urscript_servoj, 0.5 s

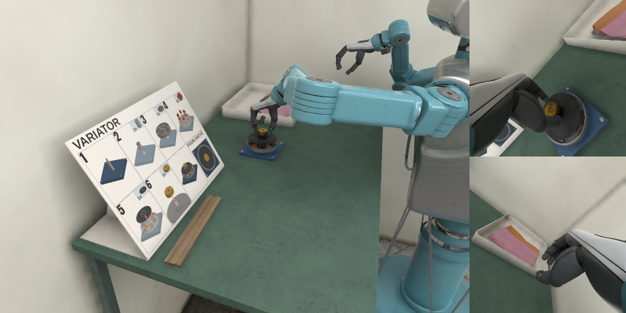R joints 70 31 -26 135 35 -110 41, 533 -170 204, 34 5 -94, 93 15 35, 24, tips 15 27 124, 21 66 125, 4 66 125. L joints 122 55 -109 113 60 -70 78, 589 271 77, 0 1 -100, -97 -23 -1, 19, tips 17 -23 124, 15 -69 125, 6 -44 69. Torso joints 169. Base. Camera -22 1084 565, 58 -64 -50, -74 -67 0
servoj([1.2207, 0.5353, -0.4593, 2.3623, 0.6072, -1.9214, 0.7229]) # right
rq_move(190) # right
set_thumb([0.015, 0.027, 0.124]) # right
set_index([0.021, 0.066, 0.125]) # right
set_middle([0.004, 0.066, 0.125]) # right
servoj([2.1211, 0.9571, -1.9061, 1.9635, 1.0397, -1.2300, 1.3650]) # left
rq_move(205) # left
set_thumb([0.017, -0.023, 0.124]) # left
set_index([0.015, -0.069, 0.125]) # left
set_middle([0.006, -0.044, 0.069]) # left
set_torso([0.169])
set_base([0.000, 0.000, 0.0000])

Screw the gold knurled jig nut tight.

set_middle([0.004, 0.065, 0.125]) # right
rq_move(253) # left
set_thumb([0.015, -0.035, 0.122]) # left
set_index([0.016, -0.057, 0.123]) # left
